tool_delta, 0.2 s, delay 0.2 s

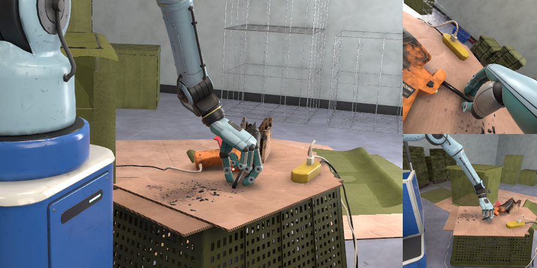R 115 480 1491, -1 100 0, 97 1 -26, 23, tips 18 35 148, 28 76 149, 7 76 149, -12 48 79, -25 47 71. Camera 869, 1 24 97, 100 -4 0

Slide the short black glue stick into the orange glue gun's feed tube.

R500500501500500500485t500509499i500492500m500492500r500500500l500500499
